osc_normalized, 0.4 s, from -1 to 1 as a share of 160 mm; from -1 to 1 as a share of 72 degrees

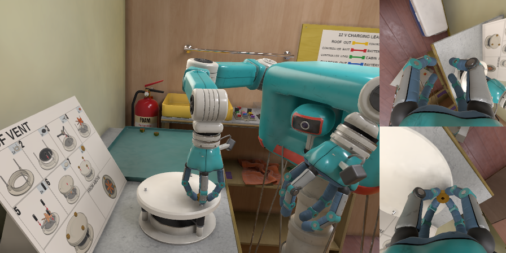R 480 48 110, -2 0 -100, 47 88 -1, 17, tips 0 -15 123, 15 0 123, 0 16 122, -15 0 123. L 438 273 194, 41 -20 -89, 91 3 42, 37, tips 0 25 123, 25 0 123, 0 -25 123, -25 0 123. Base. Camera 799 553 454, -46 -84 -29, -89 46 6

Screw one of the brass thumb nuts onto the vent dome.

[0.002, 0.006, -0.010, 0.002, -0.001, 0.008, 0.96, 0.000, 0.000, 0.000, 0.000, 0.000, 0.000, 0.000, 0.000, 0.000, 0.000, 0.000, 0.000, 0.000, 0.005, -0.001, 0.000, 0.000, 0.000, 0.41, 0.000, 0.000, 0.000, 0.000, 0.000, 0.000, 0.000, 0.000, 0.000, 0.000, 0.000, 0.000, 0.002, 0.000, 0.000]
